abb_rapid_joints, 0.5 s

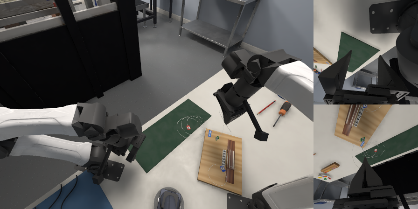R joints 35 -2 91 79 88 -2, 273 -145 185, 16 15 -98, -61 79 2, 0. L joints 69 -47 142 69 104 49, 110 194 79, 32 -16 -93, 30 95 -6, 75. Camera -85 20 642, 63 16 -76, 25 -97 0
T_ROB_R: MoveAbsJ [35.3,-2.2,91.1,78.7,88.4,-1.8], vmax, fine, tool0;
T_ROB_R: g_MoveTo 0.0;
T_ROB_L: MoveAbsJ [68.5,-47.1,141.7,69.3,103.7,49.5], vmax, fine, tool0;
T_ROB_L: g_MoveTo 75.0;

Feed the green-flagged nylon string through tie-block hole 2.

T_ROB_R: MoveAbsJ [45.7,-10.4,101.1,79.0,89.5,-9.1], vmax, fine, tool0;
